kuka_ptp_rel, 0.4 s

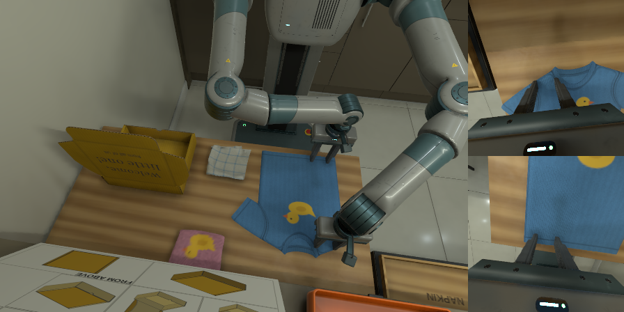R joints 75 2 -99 102 -106 84 -79, 447 109 15, 0 -1 -100, 2 -100 1, 44. L joints 83 15 -105 59 -87 72 -134, 747 116 14, 1 0 -100, 2 -100 0, 44. Torso joints 697. Base. Camera 979 -135 835, -52 -6 -85, -13 99 1

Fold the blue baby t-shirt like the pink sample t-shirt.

R: PTP_REL {A1 -0.03, A2 0.03, A3 -0.02, A4 -0.01, A5 -0.06, A6 -0.05, A7 -0.02}
R: GRIP(37.4)
L: PTP_REL {A1 0.05, A2 -0.24, A3 -0.04, A4 -0.28, A5 0.12, A6 0.37, A7 -0.04}
L: GRIP(35.7)
